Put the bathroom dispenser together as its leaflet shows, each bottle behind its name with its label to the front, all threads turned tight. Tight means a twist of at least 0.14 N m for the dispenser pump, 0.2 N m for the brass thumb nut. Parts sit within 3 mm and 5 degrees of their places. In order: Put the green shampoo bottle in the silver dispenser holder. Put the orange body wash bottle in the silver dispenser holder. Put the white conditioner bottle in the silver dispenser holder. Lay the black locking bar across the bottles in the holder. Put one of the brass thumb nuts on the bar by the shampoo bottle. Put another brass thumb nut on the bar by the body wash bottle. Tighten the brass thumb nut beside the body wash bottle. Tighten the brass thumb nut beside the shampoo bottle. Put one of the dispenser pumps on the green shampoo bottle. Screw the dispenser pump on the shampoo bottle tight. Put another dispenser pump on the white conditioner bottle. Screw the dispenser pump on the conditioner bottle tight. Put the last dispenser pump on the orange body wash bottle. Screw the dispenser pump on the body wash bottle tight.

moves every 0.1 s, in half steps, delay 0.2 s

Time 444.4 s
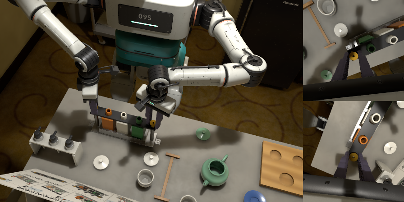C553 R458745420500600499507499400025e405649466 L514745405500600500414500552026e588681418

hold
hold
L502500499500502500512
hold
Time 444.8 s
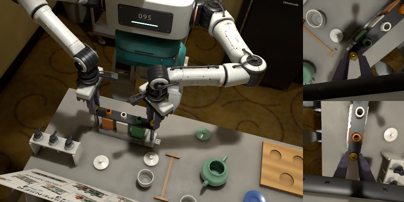C553 R458745420500600500471500404026e406648466 L514745405500600500438500578025e588681418

hold
hold
L500500500500492500500
L498500501500454500500
L498500501500414500500
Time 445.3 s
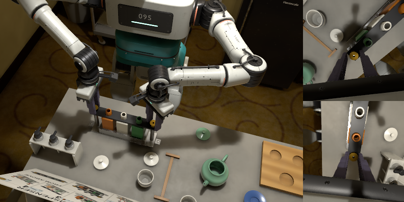C553 R458745420500600500471500404026e406648466 L514745405500600500438500579037e588681418

L500500500500394500500e501488502
L500500500500390500500
L500500500500390500500
L500500500500392500500
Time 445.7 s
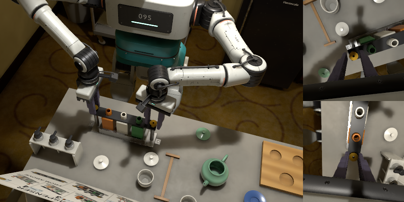C553 R458745420500600500471500404026e406648466 L514745405500600500411500545037e588680418

L500500500500392500500
L500500500500394500500e498488501
L500500500499416498500
L500500500499442498462
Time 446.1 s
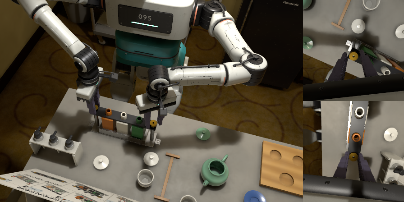C553 R458745420500600500471500404026e406648466 L514745405500600500410500456037e588680418

L500500500500470500500
hold
hold
L500500500500500500500
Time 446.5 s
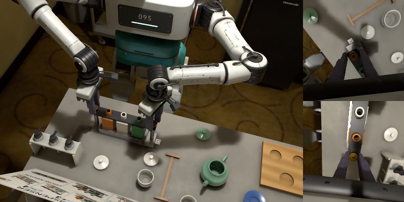C553 R458745420500600500471500404026e406648466 L514745405500600500439500421037e588678418

L500500500
L500500500500506500500
L500500500500546500500
L500500500500588500500
